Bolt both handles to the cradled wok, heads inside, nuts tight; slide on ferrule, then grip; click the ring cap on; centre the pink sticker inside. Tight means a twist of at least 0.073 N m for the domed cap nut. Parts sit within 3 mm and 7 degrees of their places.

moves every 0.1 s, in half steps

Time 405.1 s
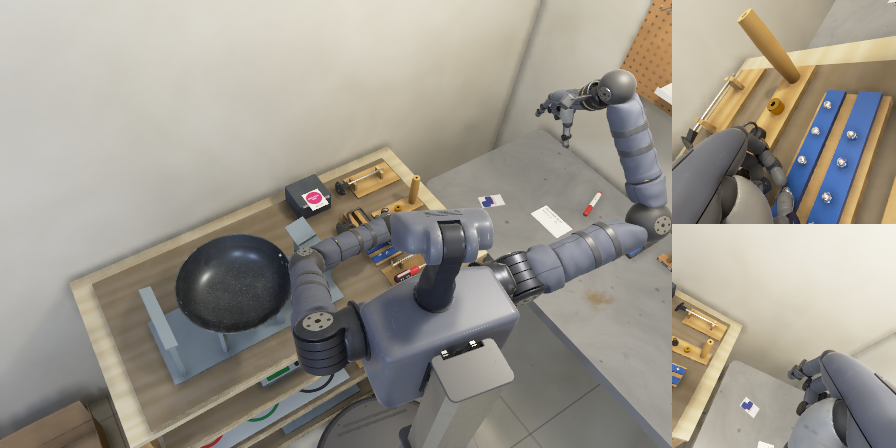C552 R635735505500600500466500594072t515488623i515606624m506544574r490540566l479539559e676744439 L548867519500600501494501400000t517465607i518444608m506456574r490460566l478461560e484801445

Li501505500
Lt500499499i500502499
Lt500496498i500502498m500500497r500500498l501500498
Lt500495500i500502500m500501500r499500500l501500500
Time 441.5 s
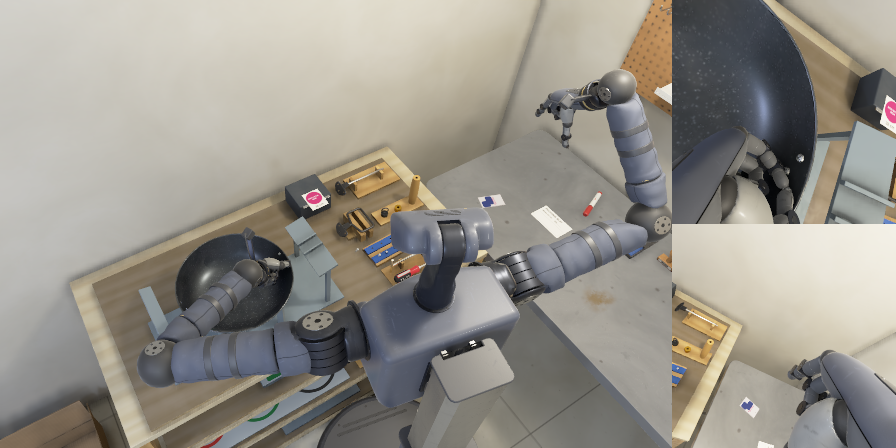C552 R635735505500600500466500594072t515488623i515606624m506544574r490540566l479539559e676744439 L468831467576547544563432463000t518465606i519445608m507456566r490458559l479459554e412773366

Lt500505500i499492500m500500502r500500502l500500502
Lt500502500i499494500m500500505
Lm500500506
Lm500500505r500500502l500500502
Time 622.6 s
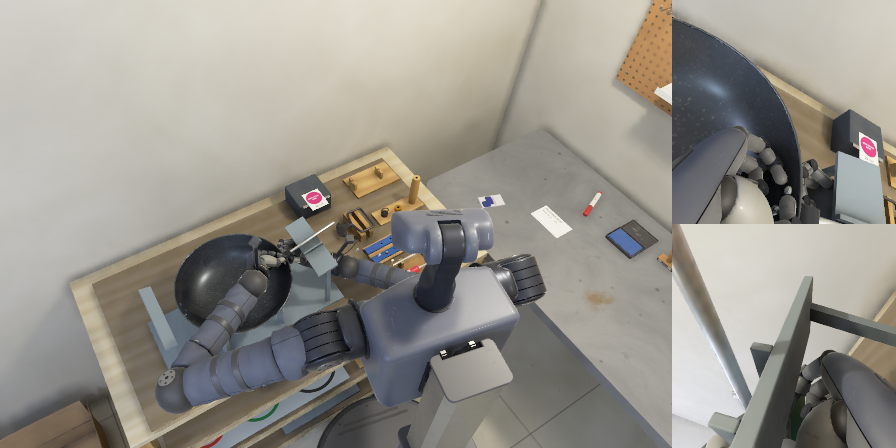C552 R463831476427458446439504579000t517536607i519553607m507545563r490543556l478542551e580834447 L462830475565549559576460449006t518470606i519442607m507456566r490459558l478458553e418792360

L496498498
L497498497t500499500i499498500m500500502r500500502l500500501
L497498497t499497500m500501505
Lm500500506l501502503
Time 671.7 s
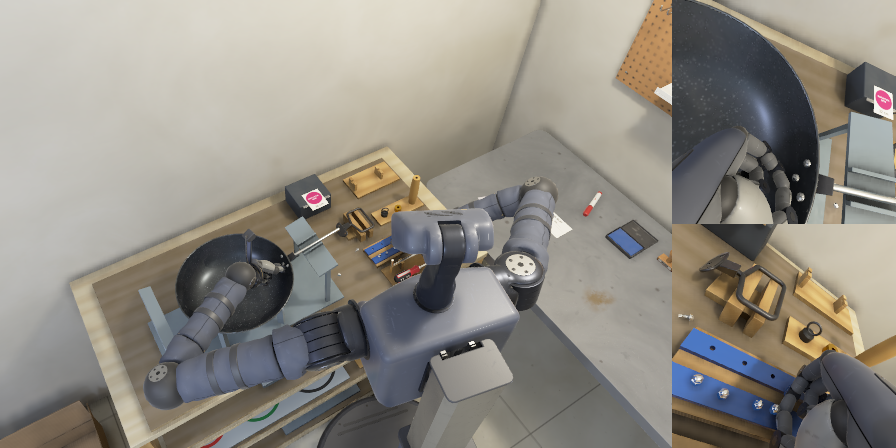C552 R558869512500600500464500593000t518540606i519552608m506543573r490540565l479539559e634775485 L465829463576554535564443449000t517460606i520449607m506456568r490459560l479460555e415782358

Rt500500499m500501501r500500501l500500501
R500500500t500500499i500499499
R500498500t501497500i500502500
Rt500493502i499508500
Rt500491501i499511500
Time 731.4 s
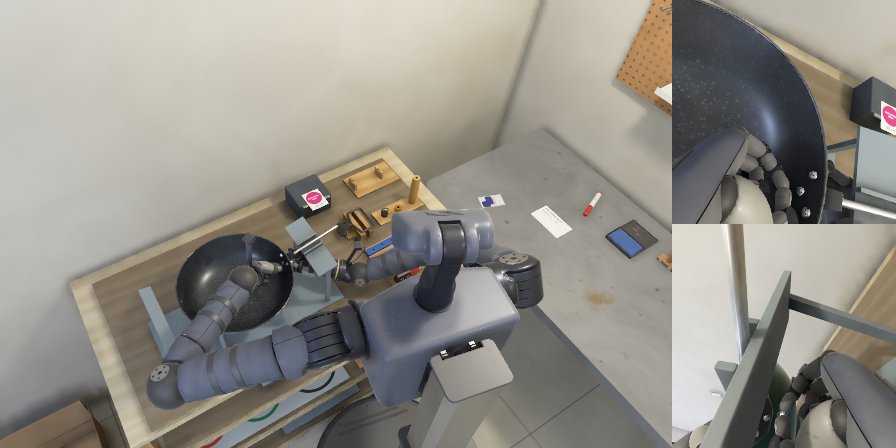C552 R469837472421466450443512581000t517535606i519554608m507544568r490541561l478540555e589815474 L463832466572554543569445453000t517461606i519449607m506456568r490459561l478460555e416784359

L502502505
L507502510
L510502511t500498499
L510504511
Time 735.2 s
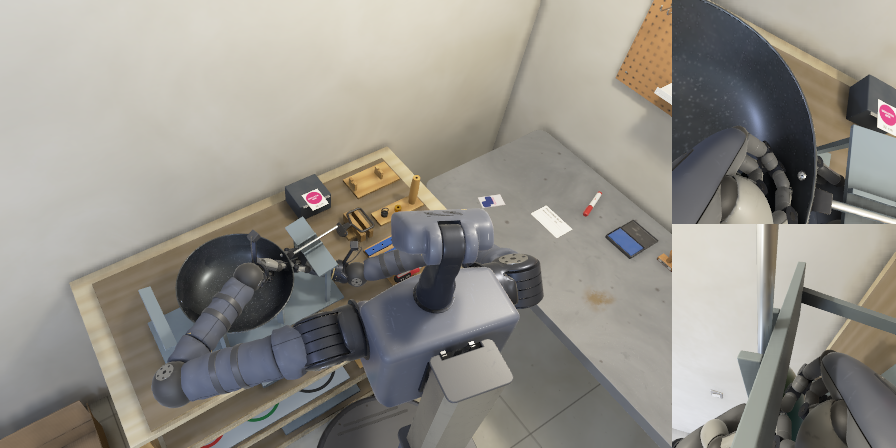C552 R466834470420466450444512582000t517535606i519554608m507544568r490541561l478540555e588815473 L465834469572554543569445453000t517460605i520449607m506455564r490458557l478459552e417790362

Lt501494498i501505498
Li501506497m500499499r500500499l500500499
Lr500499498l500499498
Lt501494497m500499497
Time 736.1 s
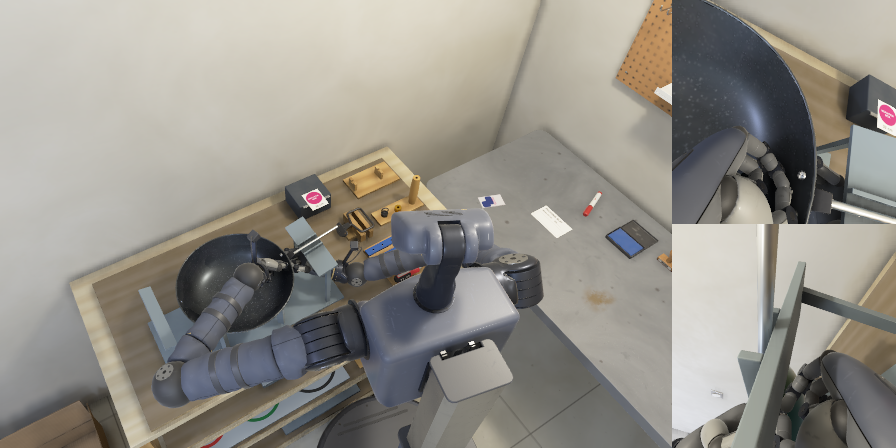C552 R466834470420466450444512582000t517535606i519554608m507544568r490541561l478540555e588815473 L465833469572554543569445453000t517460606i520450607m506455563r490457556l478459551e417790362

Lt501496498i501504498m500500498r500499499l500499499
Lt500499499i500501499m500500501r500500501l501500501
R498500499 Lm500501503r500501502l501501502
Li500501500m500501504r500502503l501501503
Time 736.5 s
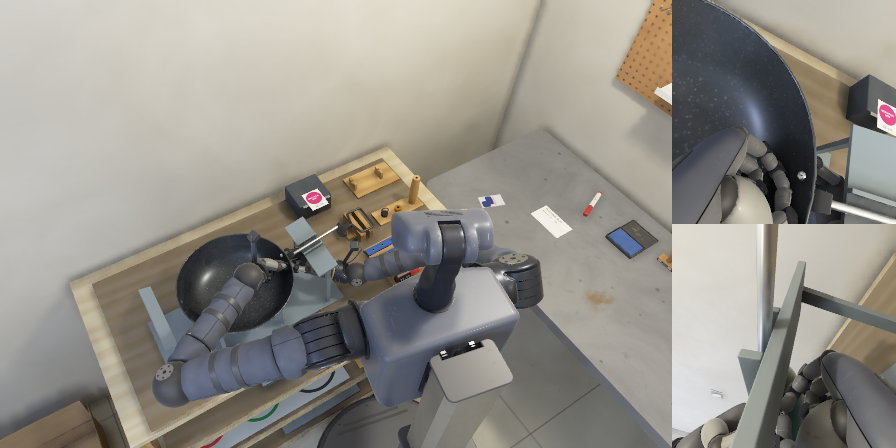C552 R466834470420466450444512582000t517536606i519554608m507544568r490541561l478540555e588815473 L465834469572554543569445453000t517460605i519449607m506455564r490457557l478459552e417790362

Lt501497499i501502499m500501504r500501503l501501503
R499500497 Lt501495498i501505498m500500501l500500501
R499498497 Lt501494498m500499499r500499499l500500499
Li500506498m500500497r500499498
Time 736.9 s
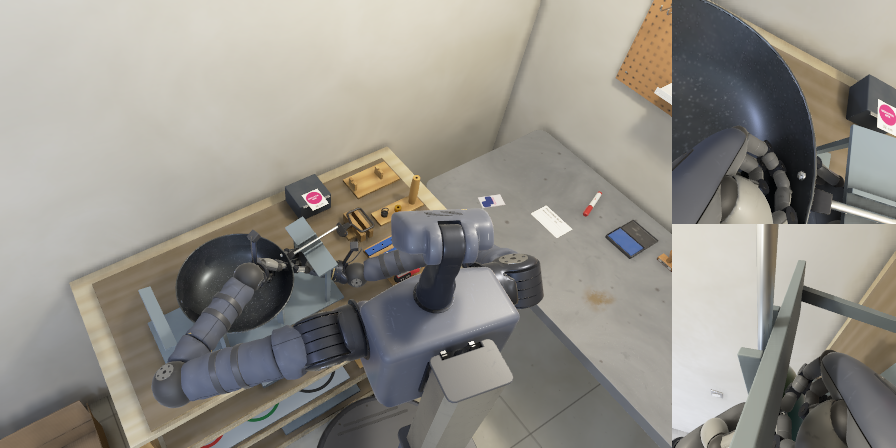C552 R466834470420466450444512582000t517536606i519554608m507544568r490541561l478540555e588815473 L465834469572554543569445453000t517460605i520450607m506456566r490458559l478459553e417790362

Lm500500497r499499497l500499498
R498498499 Li501505497m500500498
R497498501
Lm500499499
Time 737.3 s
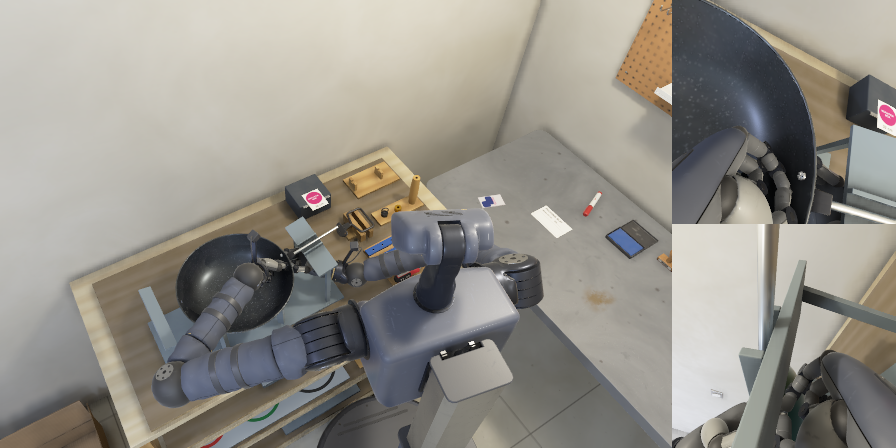C552 R466834470420466450444513582000t517536605i519554608m507544568r490541561l478540555e588815473 L465833469572554543569446453000t517460606i520450607m506456563r489457556l478458551e417790362

R498498499 Lt501494497r500500499
hold
hold
R497498497
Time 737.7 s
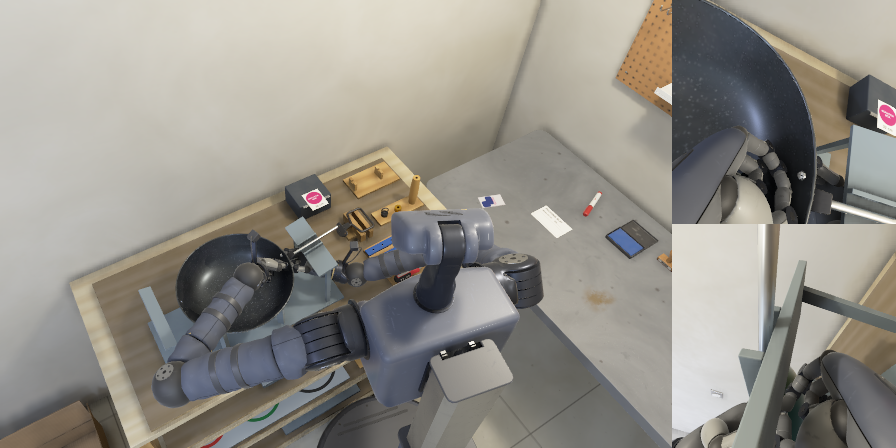C552 R466834470420466450444512582000t517536605i519555608m507544568r490541561l478540555e588815473 L465833469572554543569446453000t517460606i520450607m506455563r490457556l478458551e417790362

R498500495
hold
hold
hold
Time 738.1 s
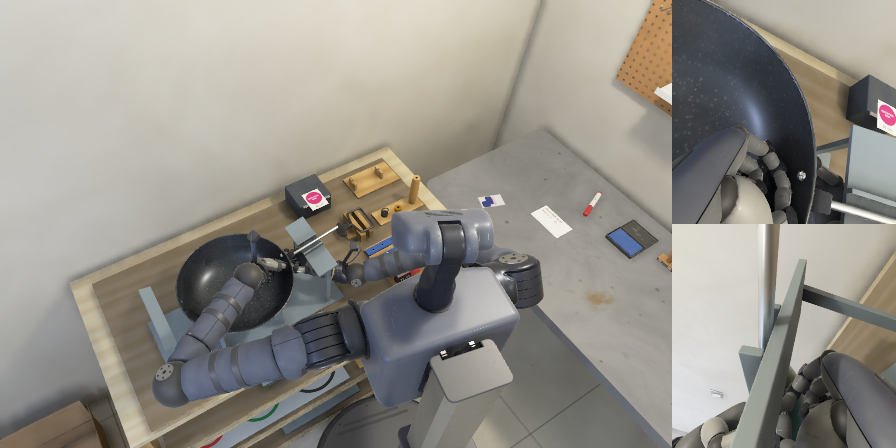C552 R466834470420466450444512582000t517536605i519555608m507544568r490541561l478540555e588816473 L465833469572554543569446453000t517460606i520450607m506455563r490457556l478458551e417790362

R496500498
hold
R497498501
hold
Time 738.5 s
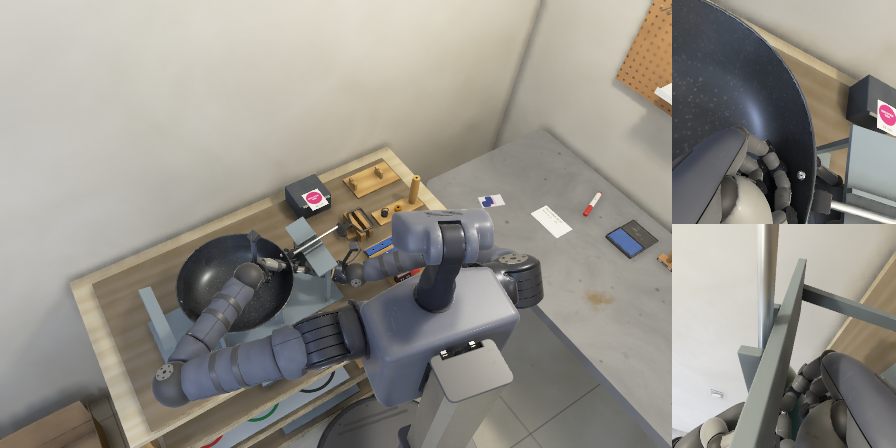C552 R466834470420466450444512582000t517536605i519555608m507544568r490541561l478540555e587815473 L465833469572554543569446453000t517460605i521450607m506455563r490457556l478458551e417790362

R498498499
hold
hold
R501498498
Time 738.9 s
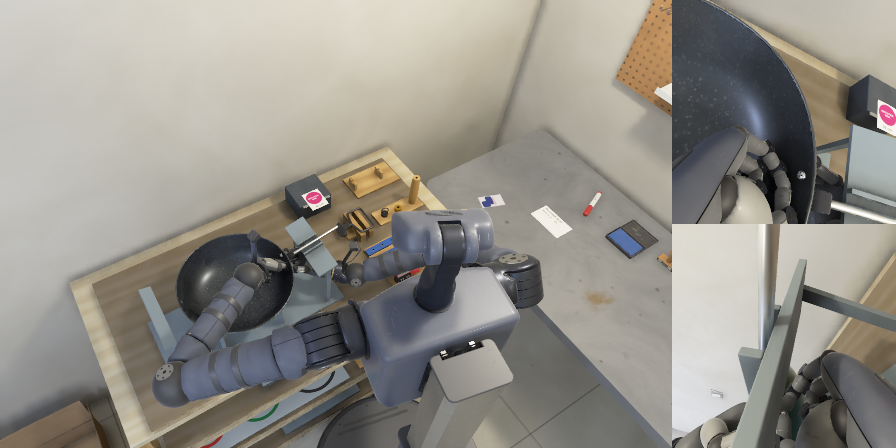C552 R466834470420466450444512582000t517536605i519555608m507544568r490541561l478540555e587815473 L465833469572554543569446453000t517460605i521450607m506455563r490457556l478458551e417790362

R502498496
R502496496
hold
R499498502
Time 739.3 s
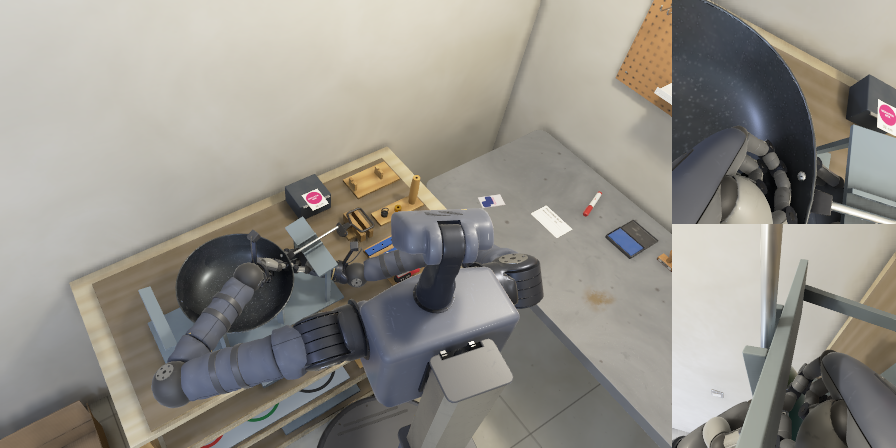C552 R466834469420466450444513582000t517536605i519555608m507544568r490541561l478540555e588816473 L465834469572554543569445453000t517460605i521450607m506455563r490457556l478458551e417790362

Rt500501500i501496498 Li500506497
R497498501 Li500505498
R497500501
R498500499 Lt501496499i500503499m500500499r500499499l500499499
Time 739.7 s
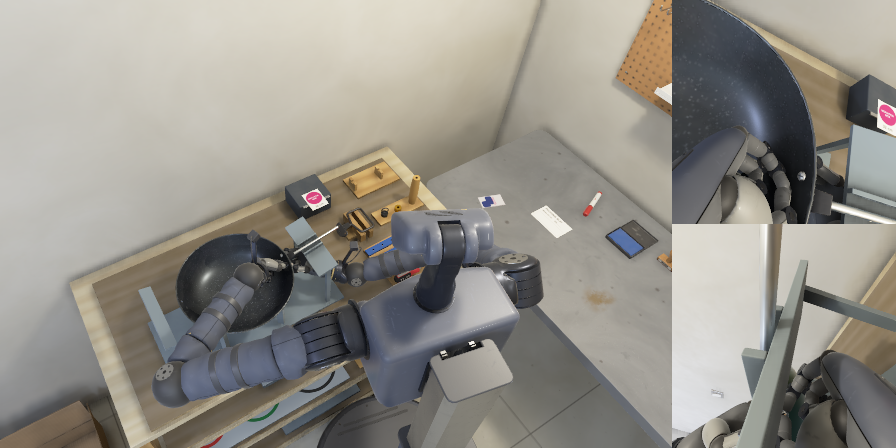C552 R466834470420466450444512582000t517535606i519554607m507544568r490541561l478540555e588815473 L465833469572554543569445453000t517460606i520450607m506455563r490457556l478458551e417790362

Lt501498500i500501500m500500501r500500501l501500500
Lt501499500m500501503r500501502l501501502
Lt501499499m500501504r500501503
Lt501496498i501503498m500501503r500501503l501501503
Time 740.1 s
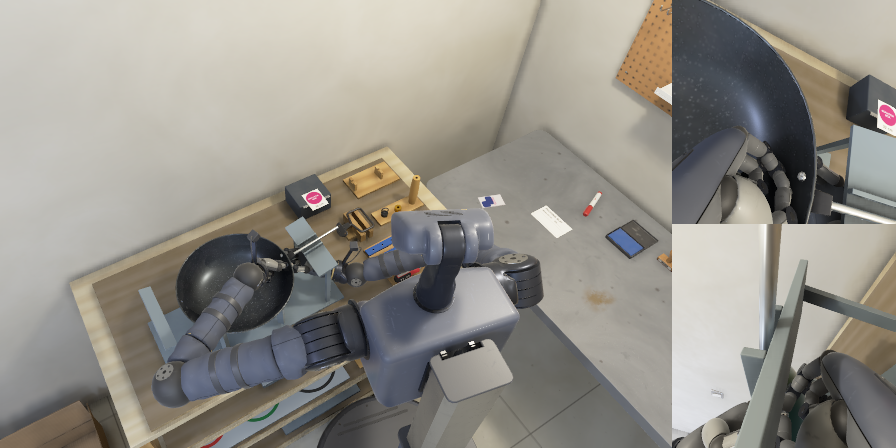C552 R466834470420466450444512582000t517535606i519554607m507544568r490541561l478540555e588815473 L465833469572554543569445453000t517460606i520449607m506456565r490458558l478459553e417790362

Lt501494497i501505497m500500501r500500501l500500501
Li501506497m500500498r500500498l500500499
R501500498
R502502501 Lm500499498r500499498l500499498
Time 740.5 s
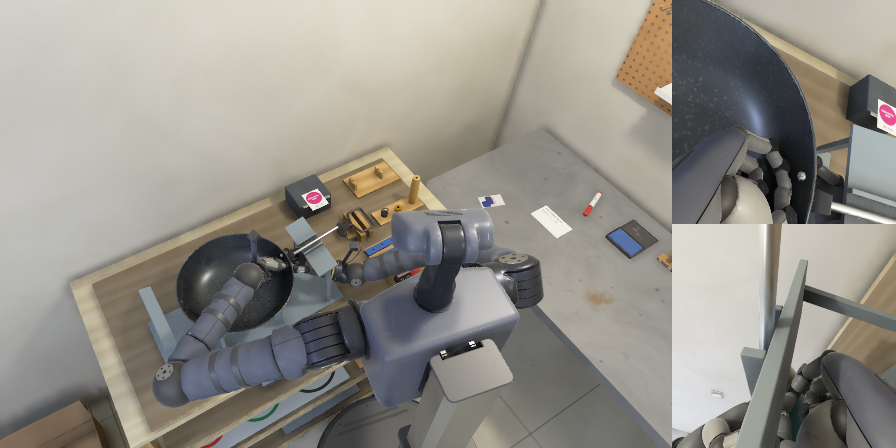C552 R466834470420466450444512582000t517535606i519554607m507544568r490541561l478540555e588815473 L465834469572554543569445453000t517459605i522450607m506456565r490458557l478459553e417790362

Lm500499498r500499498
R502500501 Li498504498
R504502502 Lt501494498
hold
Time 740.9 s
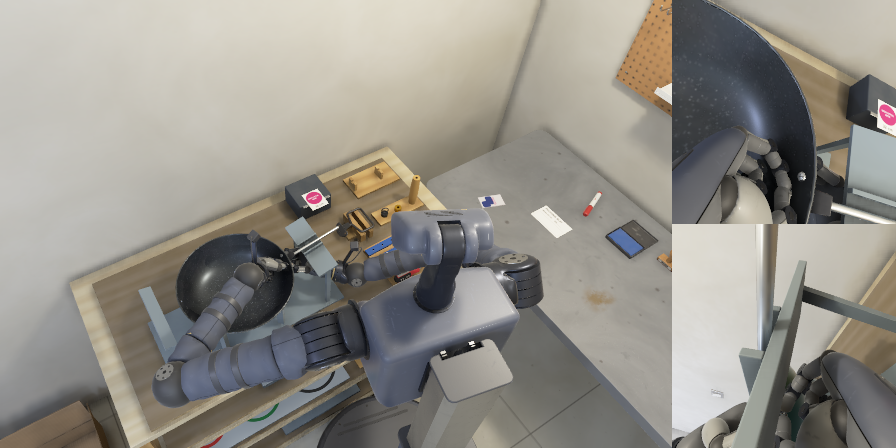C552 R466834470420466450444512582000t517535606i519554607m507544568r490541561l478540555e588815473 L465834469572554543569445453000t517459605i521450607m506455563r490457556l478458551e417790362

Li500505497
hold
hold
hold
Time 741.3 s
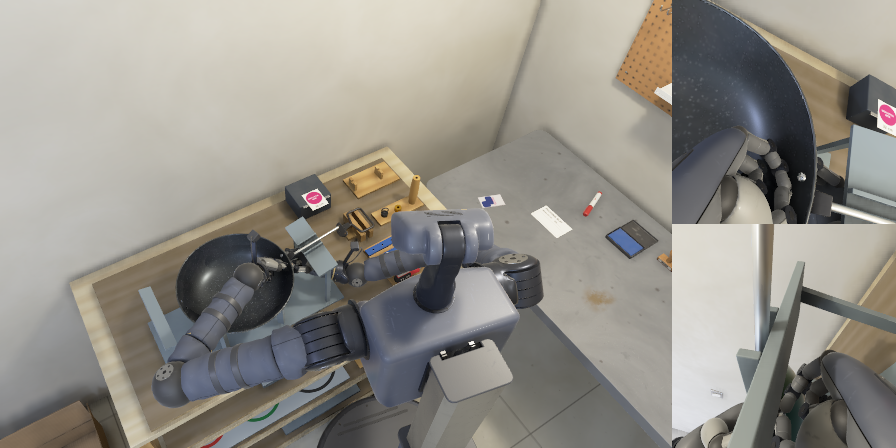C552 R466834470420466450444512582000t517535606i519553607m507544568r490541561l478540555e588815473 L465834469572554543569445453000t517459605i521450607m506455563r490457556l478458551e417790362

hold
hold
hold
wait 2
Rt501503499i500498499
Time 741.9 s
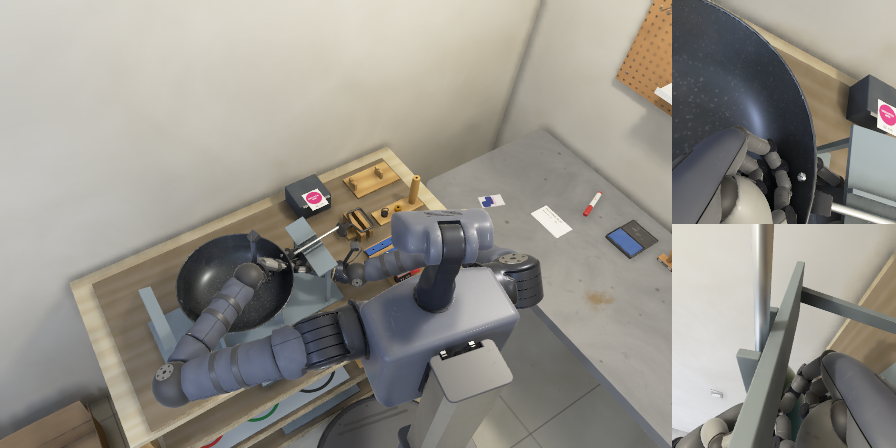C552 R466834470420466450444512582000t517535606i519553607m507544568r490541561l478540555e588815473 L465834469572554543569445453000t517459605i521450607m506455563r490457556l478458551e417790362

hold
hold
hold
hold
hold
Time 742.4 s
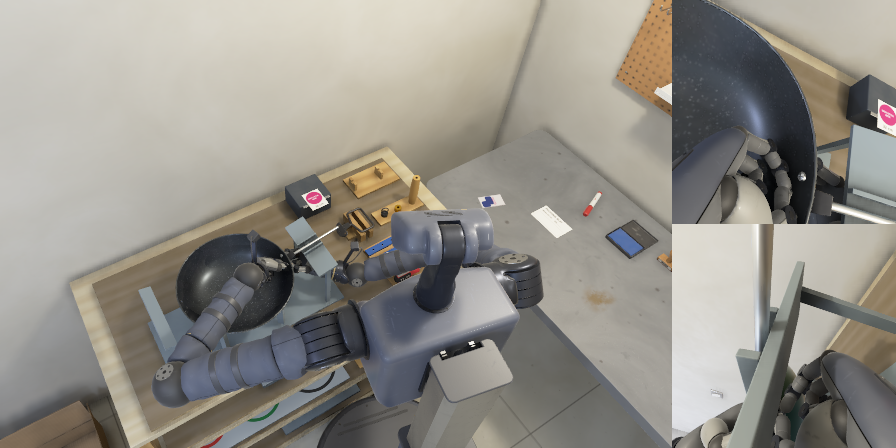C552 R466834470420466450444512582000t518535606i519554607m507544568r490541561l478540555e588815473 L465834469572554543569445453000t517459605i521450607m506455563r490457556l478458551e417790362

R502500501
R504500502
R504502502
R503502503
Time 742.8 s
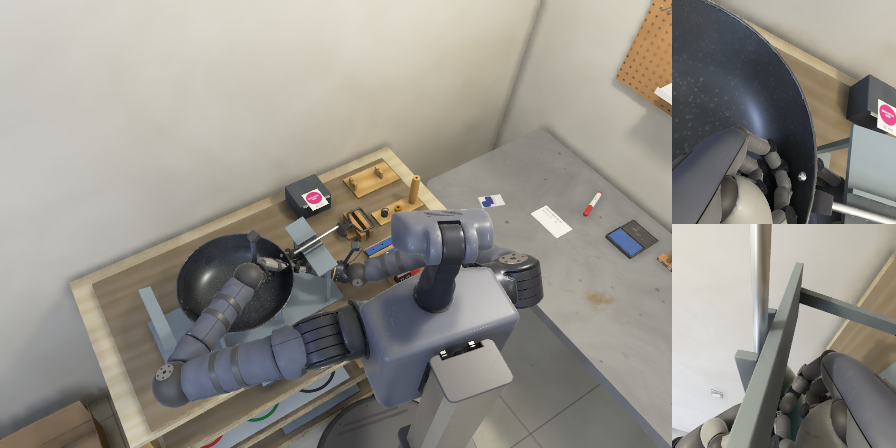C552 R467835470420466450444512582000t518535606i519553607m507544568r490541561l478540555e588815473 L465834469572554543569445453000t517459605i521450607m506455563r490457556l478458551e417790362

R503502503
R504500502
R504500502
Ri500499500
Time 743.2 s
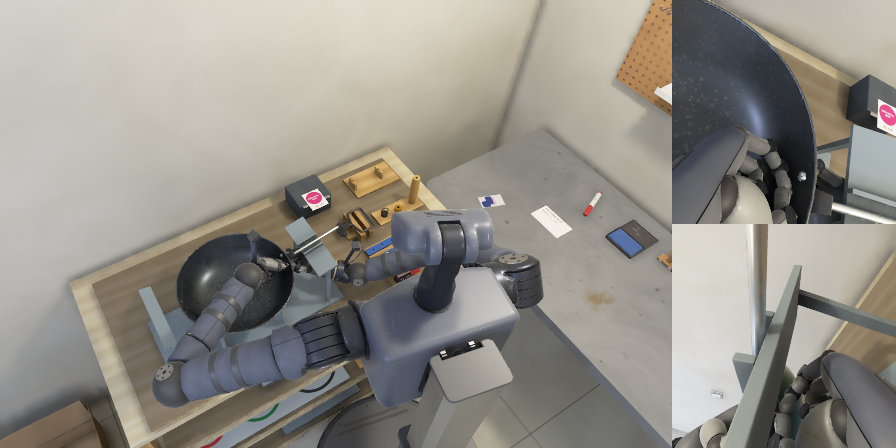C552 R467835471420466450444512582000t518537606i519552607m507544567r490541561l478540555e589815473 L465834469572554543569445453000t517459605i521450607m506455563r490457556l478458551e417790362

Rt499502499
Ri500499500
Rt500501500m500500501
Rt500499500i500502500m500500502r500500501l501500501
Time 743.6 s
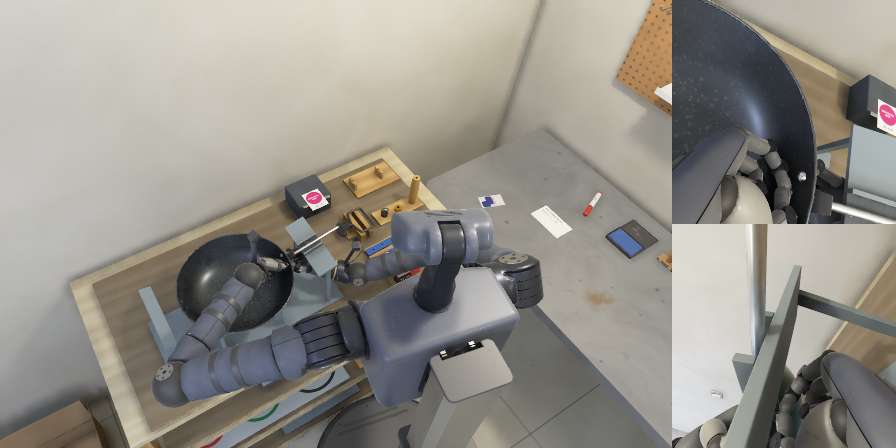C552 R467835471420466450444512582000t518538605i519552607m507544568r490541561l478540555e589815473 L465834469572554543569445453000t517459605i521450607m506455563r490457556l478458551e417790362

R500500500t500497501i499506501m500500505r500500502l501499502
Rt500495501i499509501m500500505r500500504l501498503
Rm500499504l500499503
Rm500500502
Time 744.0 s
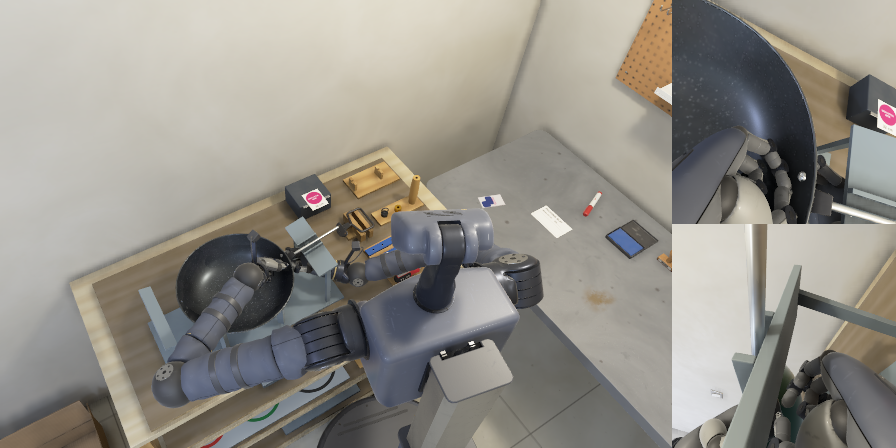C552 R467835471420466450444512582003t517533606i518560608m507543573r490541565l479539558e589815473 L465834469572554543569445453000t517459605i521450607m506455563r490457556l478458551e417790362

Rr500500502
Rl500500501
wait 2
R504502502 L500500500
R505502502 L498498499
R508506506 L495496498501498503500
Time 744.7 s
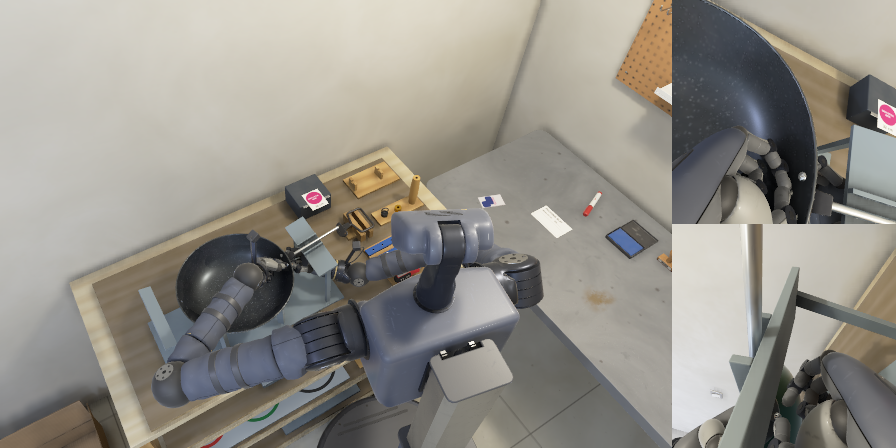C552 R468835471420466450444512582004t518533606i518561608m507544574r490541566l479539559e589815473 L465833469572554543569446453000t517459606i521450608m506455563r490457556l478458551e417789362

R510510507 L493494497
R512516508 L489488500504494502500
R513522506 L487482505505488502500
R511522505 L489484506505488504500
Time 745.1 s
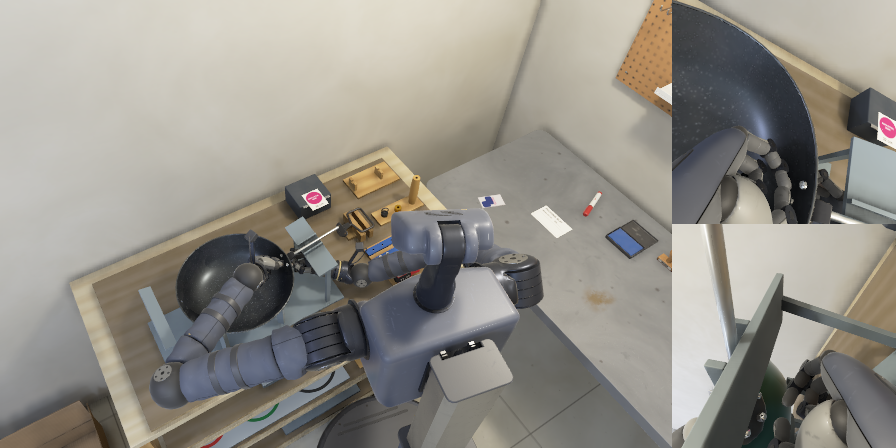C552 R470839473420466450444513582004t518533606i518561608m507544574r490541566l479539559e590816473 L462831470568554549573448456000t517459606i521450608m506455563r490457556l478458551e416788361

R507516503 L493488506503490503500
L496492505t501497499i499504498m500500499r500499499l500500499
Lt501500499i499501499m500500501r500500501l501500500
R500500500 Lm500501503r500501502l501501502
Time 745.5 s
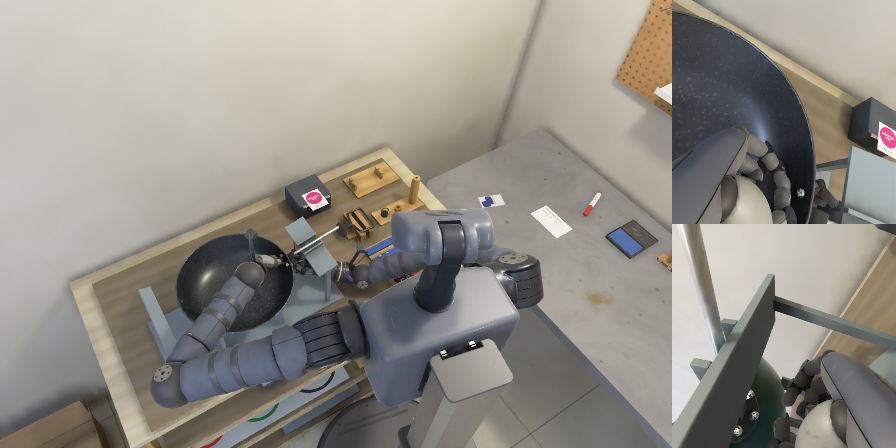C552 R471841473420466450444512582004t518533606i518561608m507544574r490541566l479539559e589816473 L462829470566555552575450458000t517460606i520449608m506455563r490457556l478458551e417788361

Lm500501504r500502503l501501503
R502500501t500496500i499504500e498492505 Li500501499m500501503r500501503
R508498506501498494500i499505500e508482517 Lm500500502l500501502
R518496513502494486500t500496500e525472527 Lm500500502
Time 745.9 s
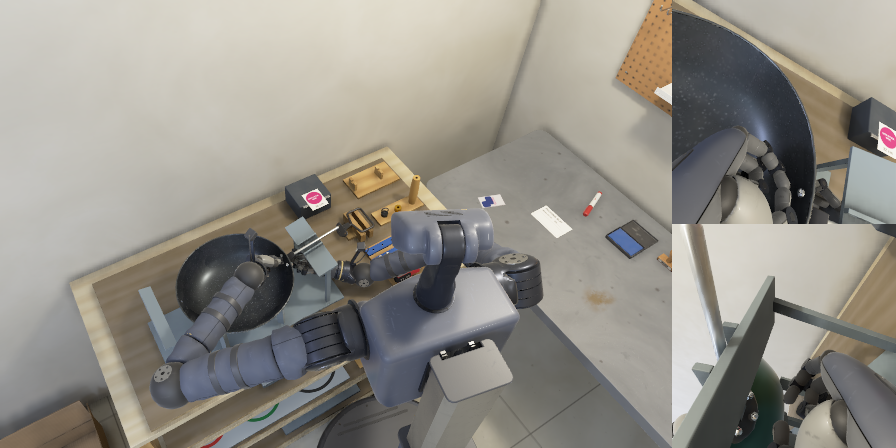C552 R472841474420469449443514581010t517529606i517565608m507544574r490541566l479539559e590814474 L461829470566555552575449457000t517461605i520449607m506456567r490458560l478460554e417788361

R530496520504490476500 Lr500500501
R539498526505488469500 L503500499502500501500
R546496529508488468500 Ll501500500
R548496530510490467500
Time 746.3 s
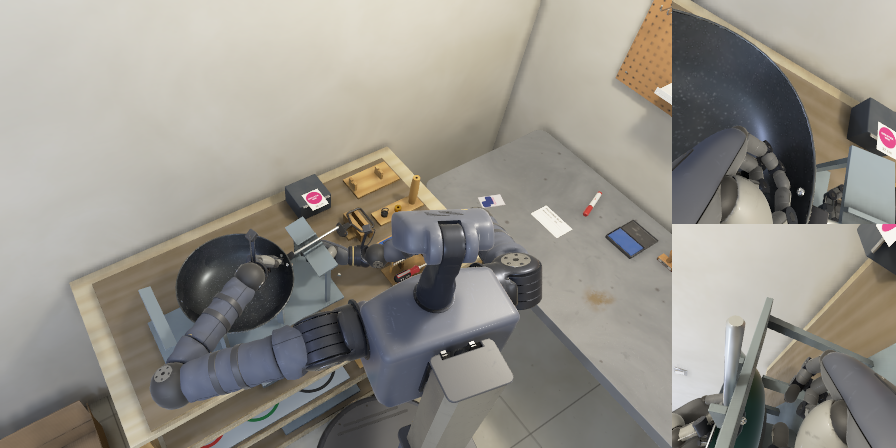C552 R481841479419489442441523577011t518528606i517566608m507544574r490541566l479539559e599803483 L462829470566554552575450457000t517460605i520449607m506456568r490458560l479460555e417788361

R553496533515494467500
R559496535517498468500
R568492539518500469500
R571488541520498470500
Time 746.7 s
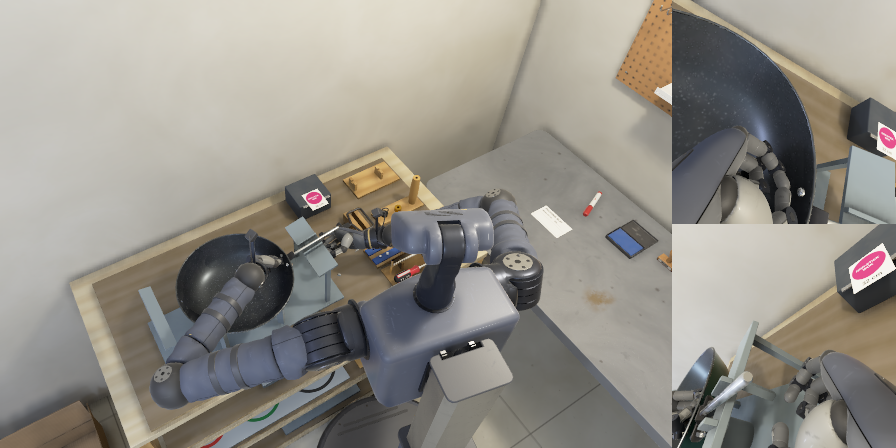C552 R494841487421516441446527580011t518528606i517566608m507544574r490541566l479539559e612790488 L462829470566554552575450457000t517460605i520449607m506456568r490458560l479460555e417788361

R571484541519492471500
R565484536520486476500
R548486526519470482500e457370522
R530492511519450487500e420392517
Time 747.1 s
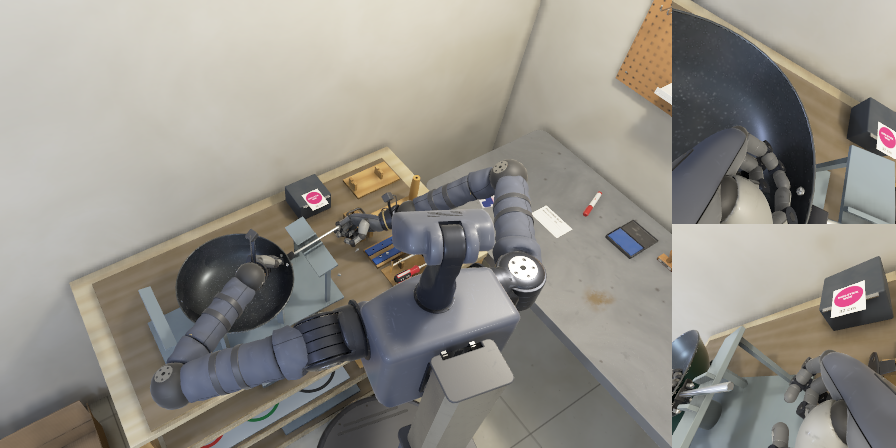C552 R507839494435537434438524575011t518528606i517566608m507544574r490541566l479539559e613767492 L462829470566554552575450457000t517460605i520449607m506456568r490458560l479460555e417788361

R523494504517440488500e424432508
R522496499516438490500e440466502
R524496500518440490500e452486500 L502500501
R522494499519440493500e462504501
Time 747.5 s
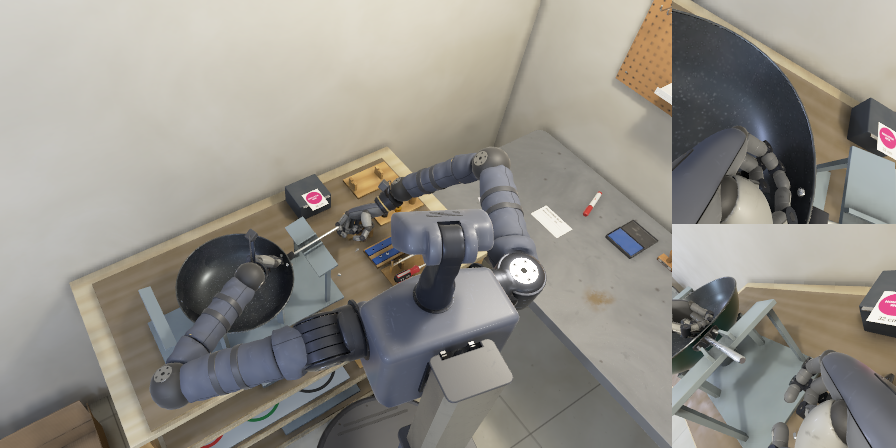C552 R514838494472551418413522543011t518528606i517566608m507544574r490541566l479539559e600757493 L462829470566554552575450457000t517460605i520449607m506456568r490458560l479460555e416788361

R521496496517440497500e471520500
R522498495518440499500e478530501
R522496495519440502500e478530501
R522496495521440503500e477526498 Le500500500
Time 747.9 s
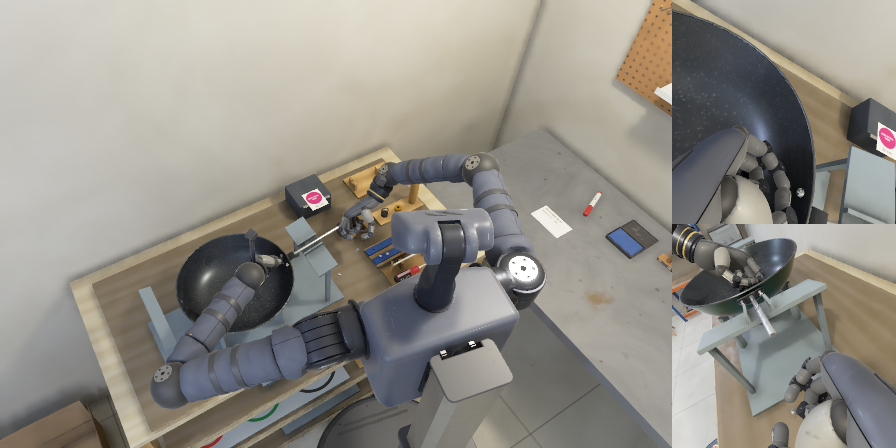C552 R520838493509562422402519504011t518528606i517566608m507544574r490541566l479539559e595762493 L462829471566554552575450457000t517461605i520449607m506456568r490458560l479460555e417788361

R523498493520442505500e475526497 Le500500500
R525496494517442506500e470514498
R525496494516440509500
R523496493515440511500e471504496
